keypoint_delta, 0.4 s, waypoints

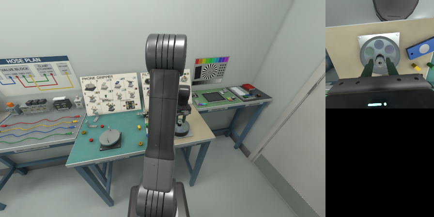R 114 568 588, 0 100 0, -98 0 -21, 37. Base. Camera 648, 0 62 79, 100 0 0

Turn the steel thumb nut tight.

R500500500470499538528499462 B500500500
